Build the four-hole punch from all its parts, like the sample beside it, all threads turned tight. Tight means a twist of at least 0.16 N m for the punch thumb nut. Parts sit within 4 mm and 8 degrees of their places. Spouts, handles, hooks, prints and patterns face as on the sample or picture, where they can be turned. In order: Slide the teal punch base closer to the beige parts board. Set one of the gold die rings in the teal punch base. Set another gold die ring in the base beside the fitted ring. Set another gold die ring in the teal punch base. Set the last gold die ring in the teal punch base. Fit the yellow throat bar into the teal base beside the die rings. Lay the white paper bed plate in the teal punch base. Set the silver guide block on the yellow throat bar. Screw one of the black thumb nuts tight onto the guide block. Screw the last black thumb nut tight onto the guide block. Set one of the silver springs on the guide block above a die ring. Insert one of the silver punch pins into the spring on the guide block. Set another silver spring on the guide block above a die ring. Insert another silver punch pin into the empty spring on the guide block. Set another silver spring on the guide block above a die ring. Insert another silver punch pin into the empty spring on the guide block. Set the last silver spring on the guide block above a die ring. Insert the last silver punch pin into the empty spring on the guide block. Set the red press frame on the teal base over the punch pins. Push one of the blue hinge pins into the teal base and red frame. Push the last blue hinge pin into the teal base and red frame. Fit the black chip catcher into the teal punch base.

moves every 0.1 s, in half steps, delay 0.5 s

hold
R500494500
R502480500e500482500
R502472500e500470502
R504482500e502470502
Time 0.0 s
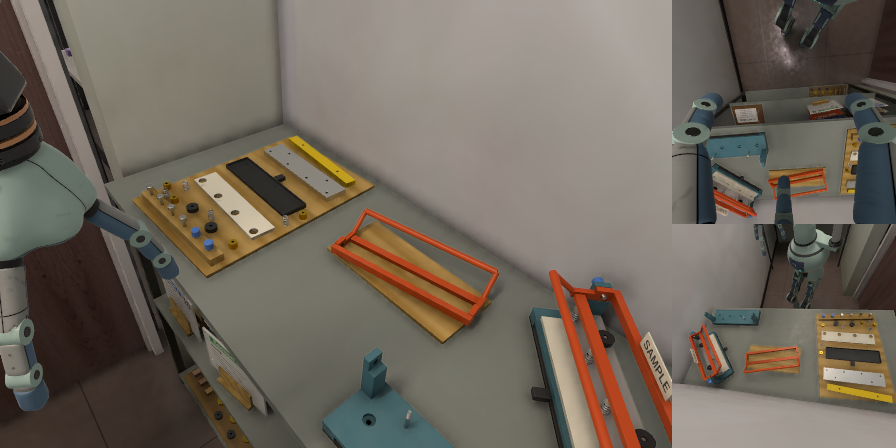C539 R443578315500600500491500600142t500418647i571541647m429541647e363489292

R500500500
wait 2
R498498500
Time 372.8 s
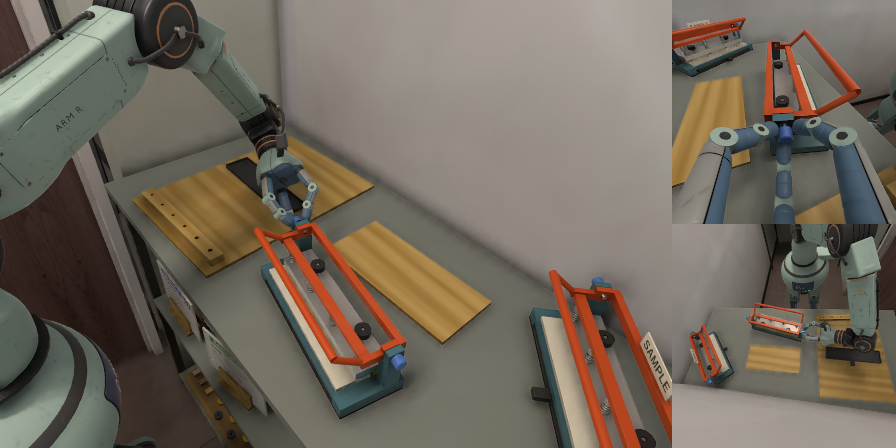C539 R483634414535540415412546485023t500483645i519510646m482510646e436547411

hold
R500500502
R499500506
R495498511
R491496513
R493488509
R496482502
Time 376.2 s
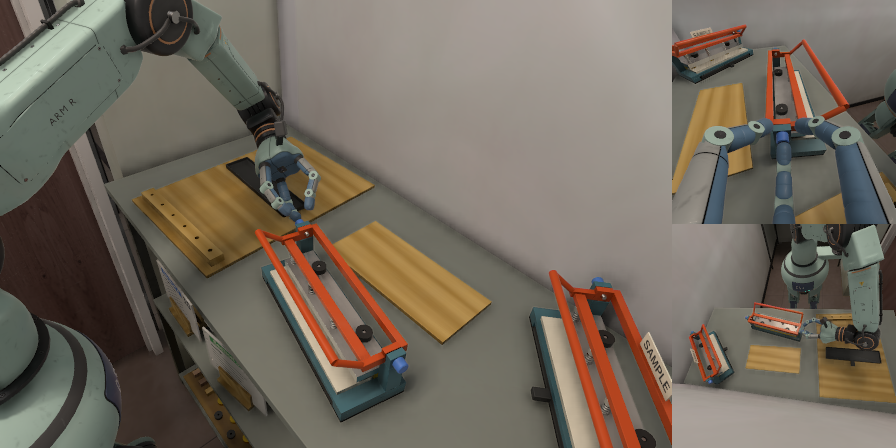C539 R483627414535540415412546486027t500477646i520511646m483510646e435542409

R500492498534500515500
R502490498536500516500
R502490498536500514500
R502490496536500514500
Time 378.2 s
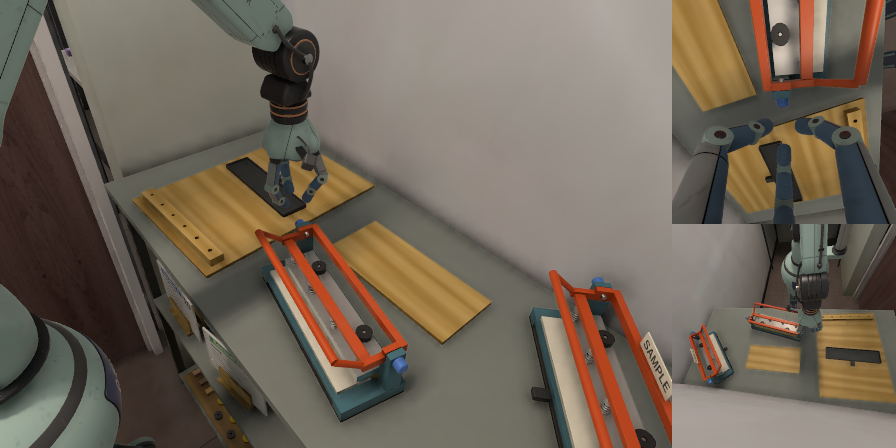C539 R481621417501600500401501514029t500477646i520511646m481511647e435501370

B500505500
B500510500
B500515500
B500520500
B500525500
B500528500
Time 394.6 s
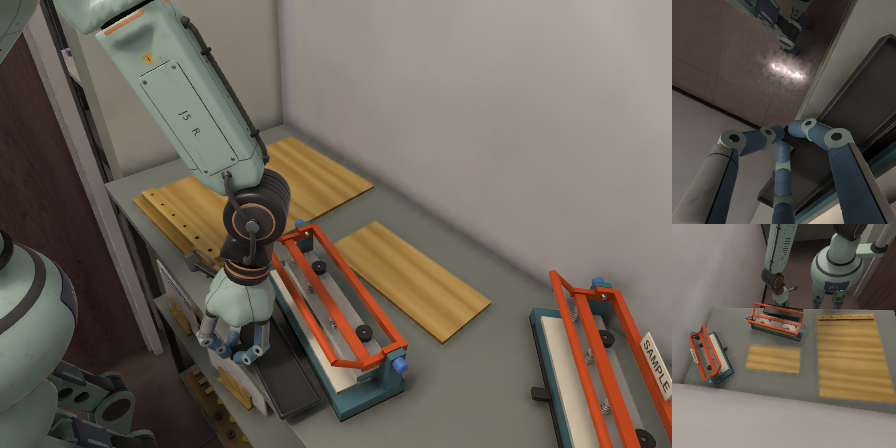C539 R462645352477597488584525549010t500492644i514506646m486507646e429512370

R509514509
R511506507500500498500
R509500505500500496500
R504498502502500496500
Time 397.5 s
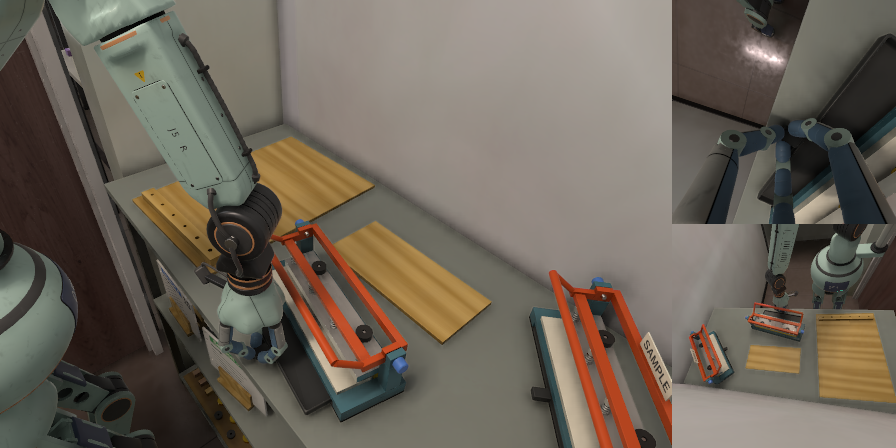C539 R469652356497600498587504548010t500492644i514506646m486507646e430513369

R504502504509502487500
R504502504507502487500
R504500504505502491500
R504500502504502496500
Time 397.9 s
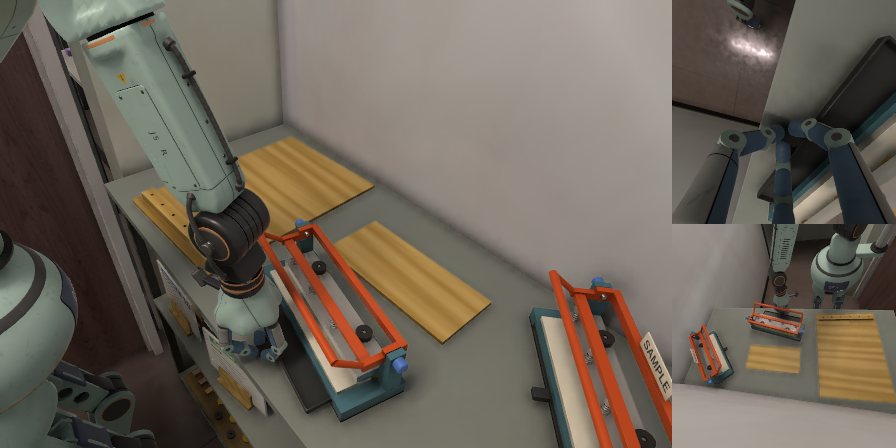C539 R470652357506600502588494546010t500492644i514506646m486507646e429512368

hold
hold
hold
R504500504502500496500
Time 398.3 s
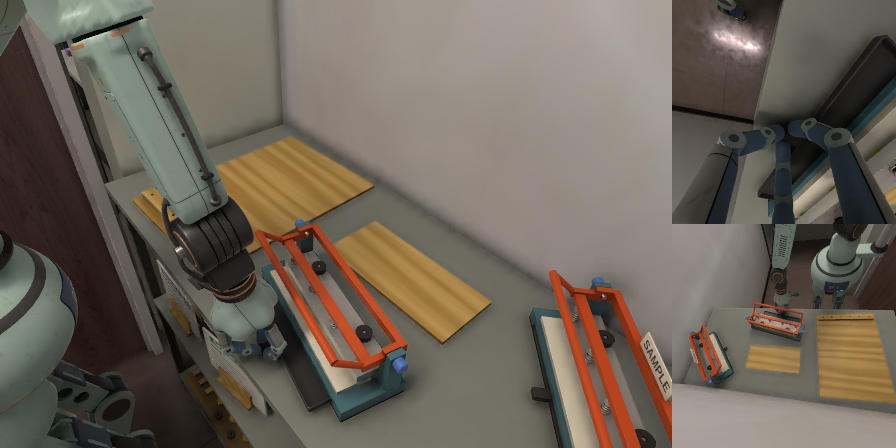C539 R471652358515599507588484544010t500491644i514506646m486506646e428511367

R506500503503500494500
R511500507505498491500
R517500508507498487500
R519500510509500485500
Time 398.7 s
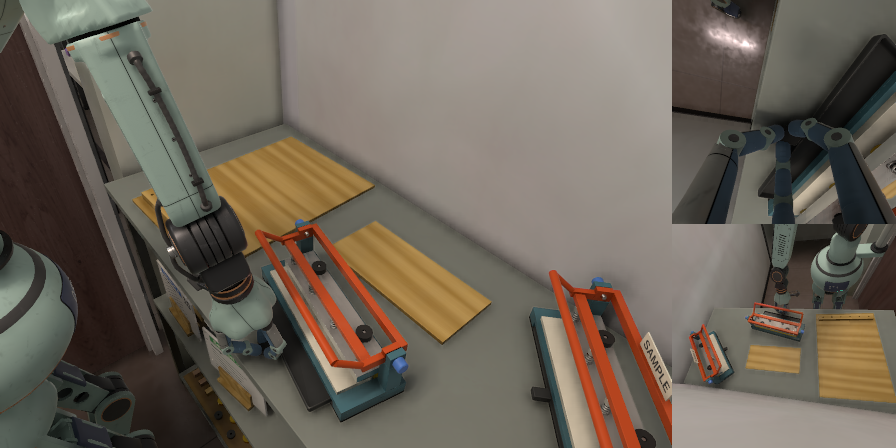C539 R471652358516598508588482543010t500491644i514506646m486506646e428511366

R519498510509500485500
R519498510509498485500
R519498508507500487500
R517498506503500492500
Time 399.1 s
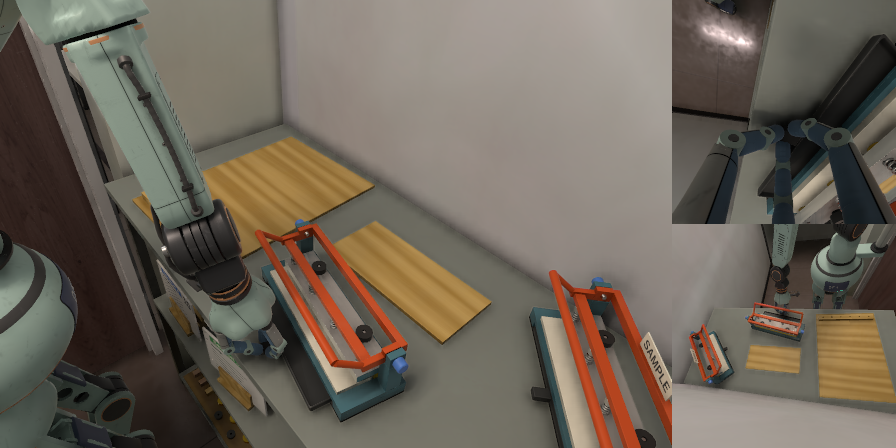C539 R472652359520598510588478543010t500491644i514506646m486506646e427511366

R513498505
R508498503502500498500
R506498501
Ri481495490m520494489
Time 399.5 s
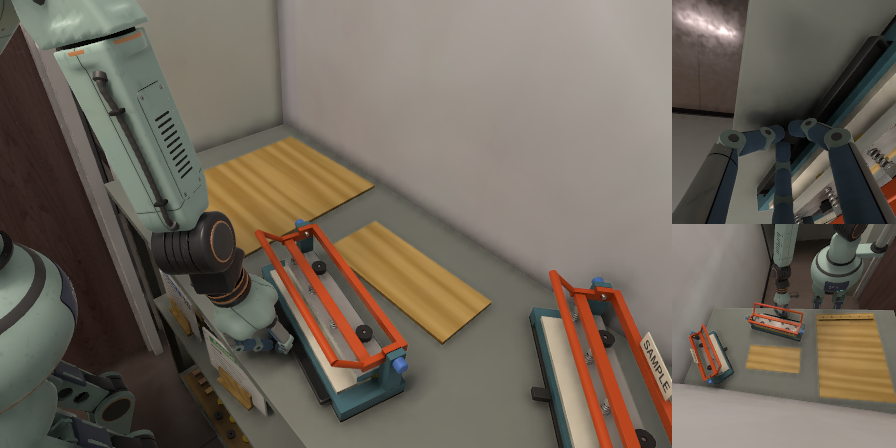C539 R475652361529595515585467542010t500492644i514506646m486507646e428511364

hold
hold
hold
hold
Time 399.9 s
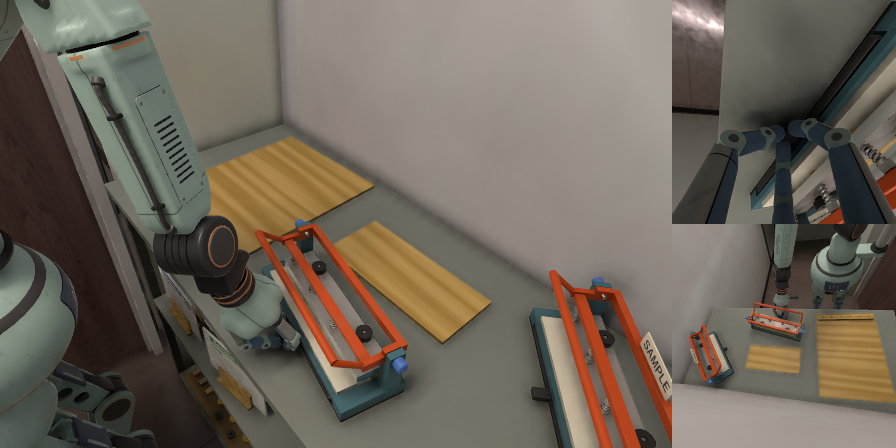C539 R478652362532593516584464541010t500492644i514506646m486507646e429512365

R502498500
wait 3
Ri490497495m511497495
Ri500499500m501500500
Rt500498500i502501500m498501500
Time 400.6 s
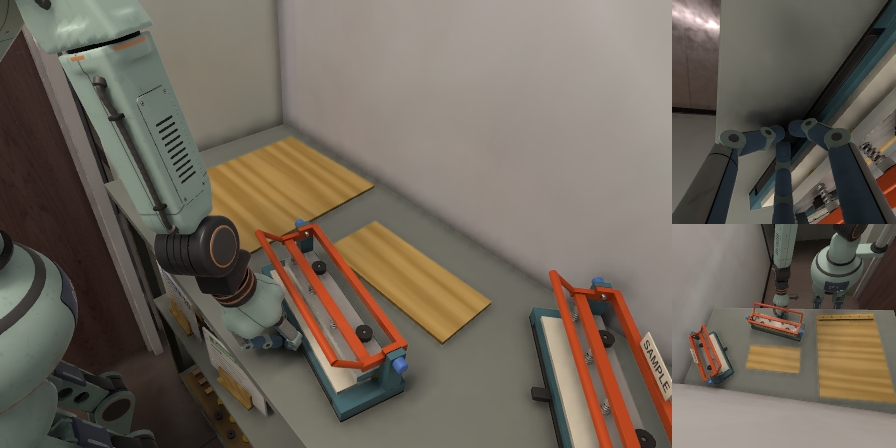C539 R478652362532593516584464541010t500492644i514506646m486507646e429512365

Rt500495500i503502500m497502500
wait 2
Rt500495502i500501500m500501500
Rt500494502
Rt500494502i500501500m500501500
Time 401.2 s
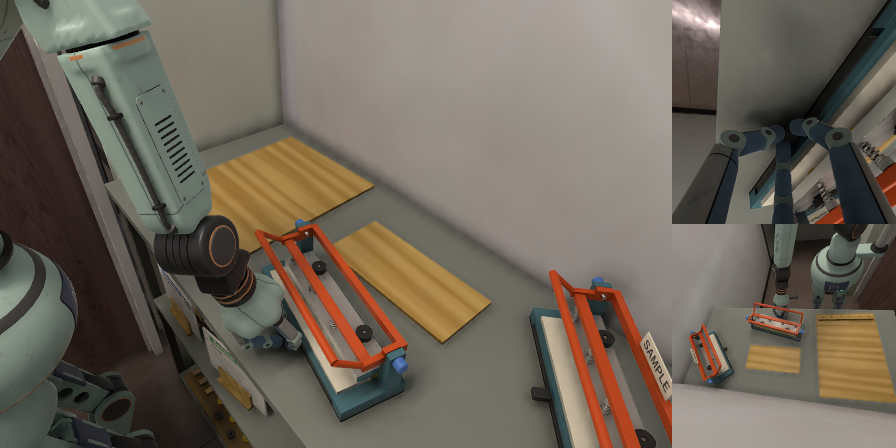C539 R478652362532593517584464541013t500492643i516507647m484508647e429512364

Ri500501500
hold
Rt500497501
hold
Rt500497502
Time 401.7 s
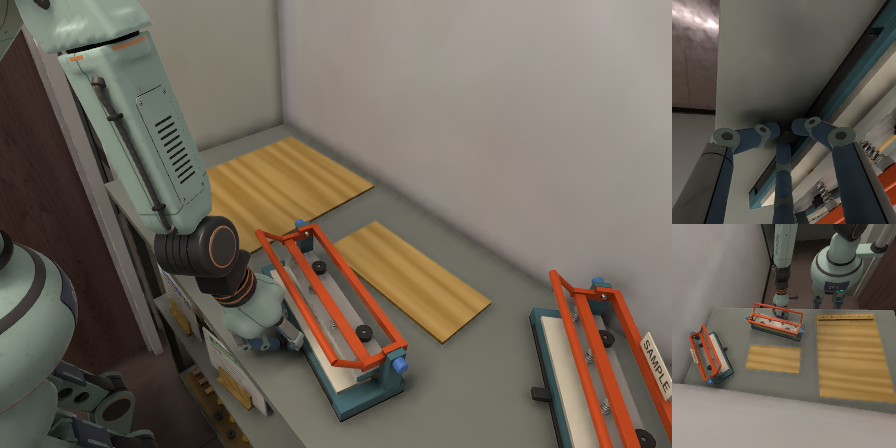C539 R478652362533593517584463541020t500484645i517509646m483509646e429512364

Rt500497502
R500500500t500496502
R500498500
R496492498
R492484497t500496501
R485474491t500499500
R475468486t500502499
R464458482
R460450478
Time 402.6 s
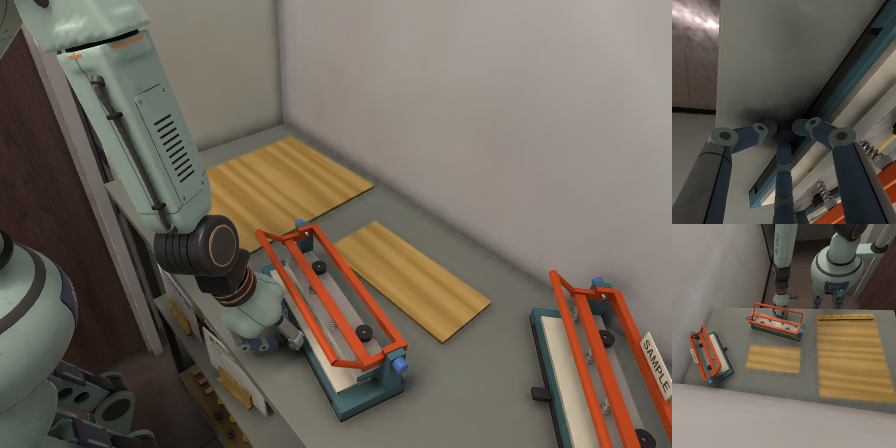C539 R478652362532593517584464541023t500481646i517510646m483510647e428512365

R459436474
R459426474
R461416474
R465412475
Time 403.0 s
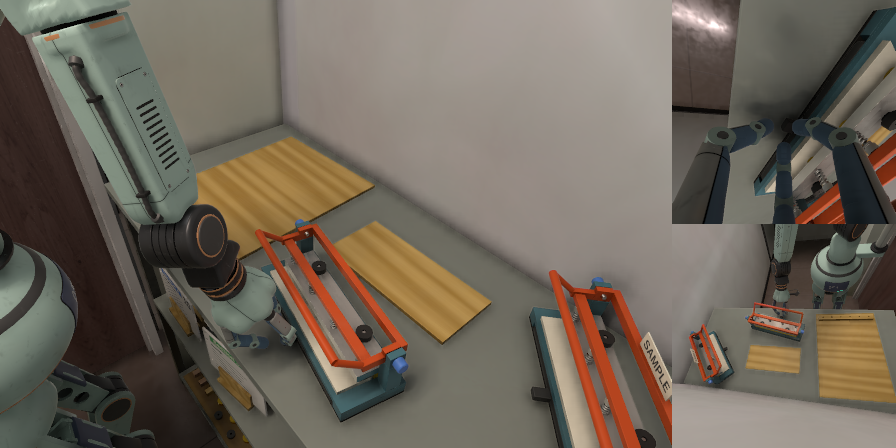C539 R475646360533593517583463541025t500478647i517510646m483510647e424507364

R472422477
R478438482
R489460487
R495480494
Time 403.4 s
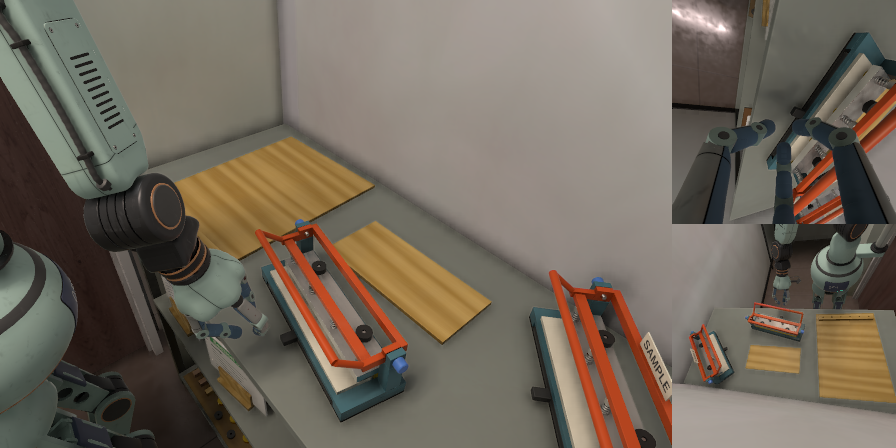C539 R466632355533593517583463541024t500480646i517510646m483510647e409497364

R500494498
hold
hold
R500500500
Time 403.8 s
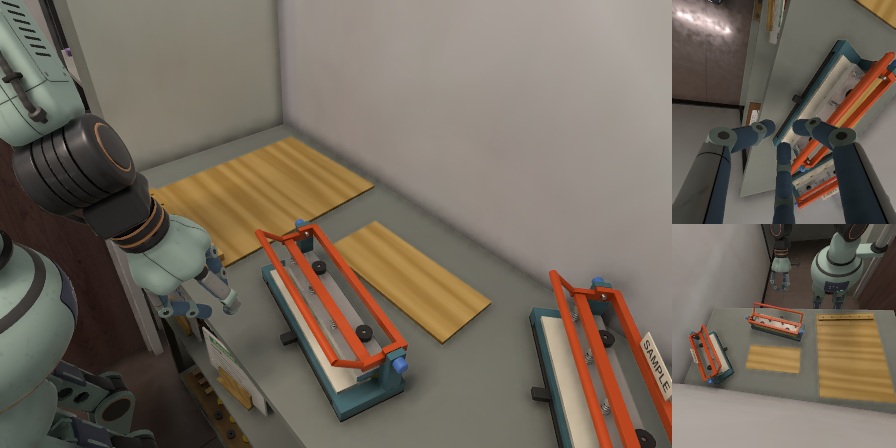C539 R460616350533593517583463541024t500480646i517510646m483510647e393489368

hold
hold
hold
hold
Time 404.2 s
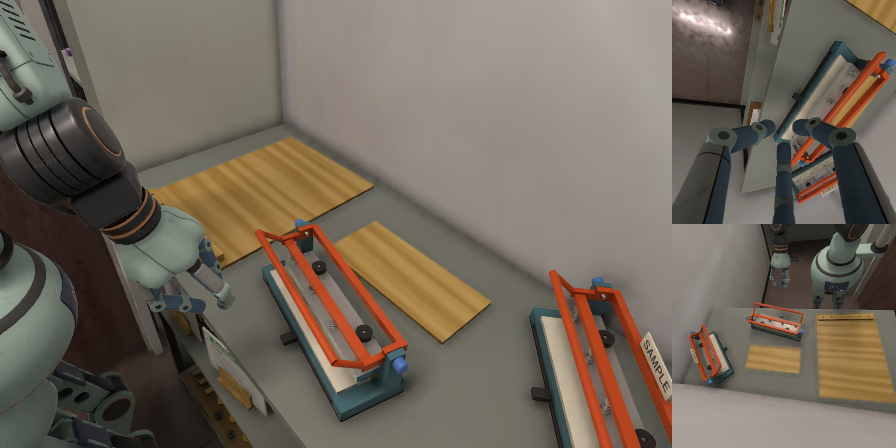C539 R459613349533593517583463541024t500480646i517510646m483510647e390488369

hold
hold
hold
hold
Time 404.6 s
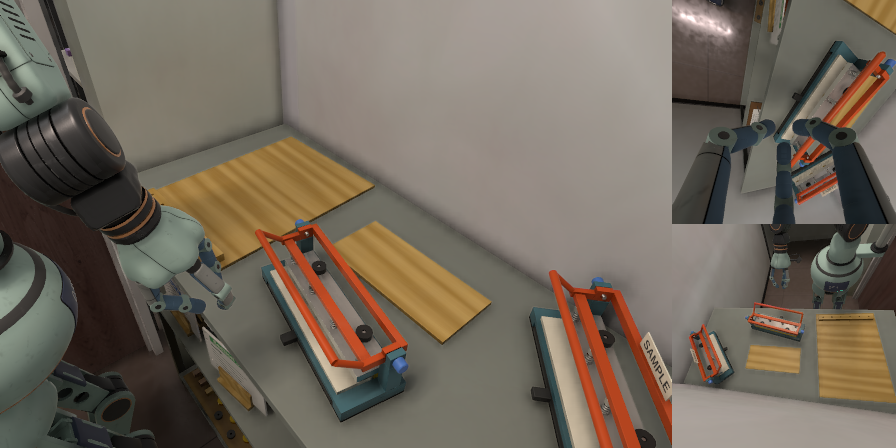C539 R459613349533593517583463541024t500480646i517510646m483510647e390488369

hold
hold
hold
hold
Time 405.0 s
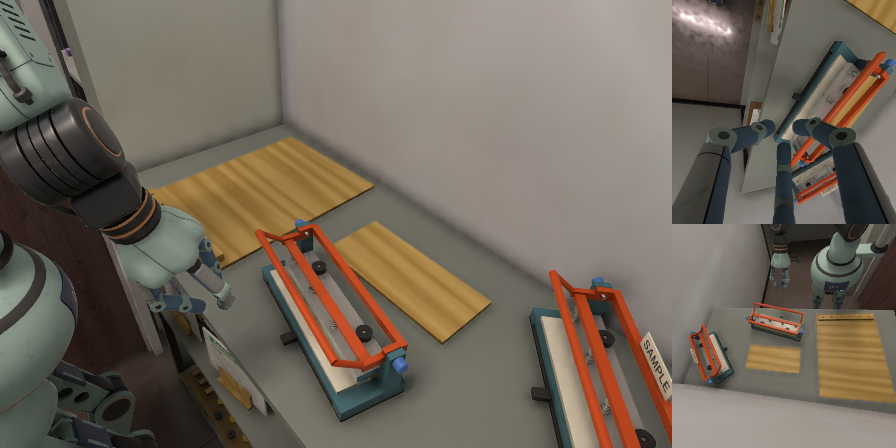C539 R459613349533593517583463541024t500480646i517510646m483510647e390488369

done
